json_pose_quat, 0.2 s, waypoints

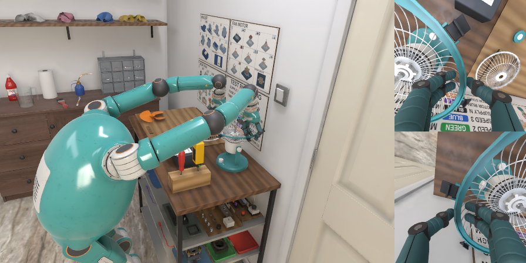R 705 -156 215, 21 -4 -98, -17 98 -8, 17, tips 0 -18 145, 12 17 147, -12 15 147. L 663 70 217, 17 13 -98, -19 98 9, 16, tips 0 17 145, 12 -16 147, -12 -16 147. Base. Camera -149 -1028 821, 47 76 -44, 86 -51 3
{"right": {"position": [0.705, -0.156, 0.215], "rotation": [0.103, -0.090, 0.990, -0.030], "gripper": 0.017, "thumb": [0.000, -0.018, 0.145], "index": [0.012, 0.017, 0.147], "middle": [-0.012, 0.015, 0.147]}, "left": {"position": [0.663, 0.070, 0.217], "rotation": [0.093, -0.092, 0.990, 0.056], "gripper": 0.016, "thumb": [0.000, 0.017, 0.145], "index": [0.012, -0.016, 0.147], "middle": [-0.012, -0.016, 0.147]}, "base": [0.000, 0.000, 0.000]}

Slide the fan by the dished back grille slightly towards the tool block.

{"right": {"rotation": [0.102, -0.089, 0.990, -0.034], "gripper": 0.008, "thumb": [0.000, -0.011, 0.145], "index": [0.012, 0.017, 0.146], "middle": [-0.012, 0.012, 0.146]}, "left": {"rotation": [0.092, -0.091, 0.990, 0.055], "gripper": 0.005, "thumb": [0.000, 0.010, 0.145], "index": [0.012, -0.015, 0.147], "middle": [-0.012, -0.008, 0.147]}}
